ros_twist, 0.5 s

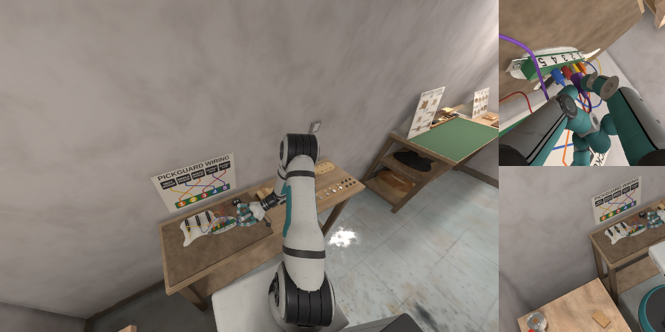R 464 26 937, 6 86 -51, 15 49 86, 38, tips 0 28 100, 9 -2 148, 16 21 108, -16 22 108, -12 -3 150. Base. Camera 20 153 1742, 69 -28 -67, -38 -93 0

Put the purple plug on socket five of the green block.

twist: {linear: {x: 0.105, y: 0.031, z: -0.023}, angular: {x: -0.07, y: -0.25, z: 0.22}}
gripper: {position: 0.039}
thumb: {thumb_x: 0.000, thumb_y: 0.000, thumb_z: 0.000}
index: {index_x: 0.000, index_y: 0.000, index_z: 0.000}
middle: {middle_x: 0.000, middle_y: 0.000, middle_z: 0.000}
ring: {ring_x: 0.000, ring_y: 0.000, ring_z: 0.000}
little: {little_x: 0.000, little_y: 0.000, little_z: 0.000}
cmd_vel: {linear: {x: 0.000, y: 0.000}, angular: {z: 0.000}}
